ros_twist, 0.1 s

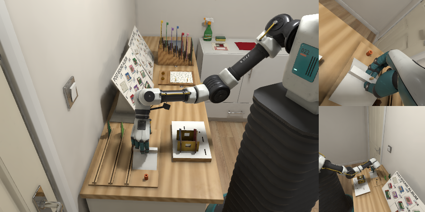R 568 -226 71, 1 0 -100, 43 90 0, 13, tips 15 30 125, 24 58 125, 6 58 126, -10 40 66, -21 39 59. Base. Camera 793 474 810, -31 -76 -57, -92 38 0

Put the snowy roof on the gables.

twist: {linear: {x: -0.005, y: -0.004, z: 0.071}, angular: {x: 0.00, y: 0.00, z: 0.00}}
gripper: {position: 0.000}
thumb: {thumb_x: 0.001, thumb_y: 0.024, thumb_z: -0.010}
index: {index_x: -0.005, index_y: -0.013, index_z: -0.002}
middle: {middle_x: 0.000, middle_y: -0.012, middle_z: -0.005}
ring: {ring_x: 0.000, ring_y: 0.000, ring_z: 0.000}
little: {little_x: 0.000, little_y: 0.000, little_z: 0.000}
cmd_vel: {linear: {x: 0.000, y: 0.000}, angular: {z: 0.00}}
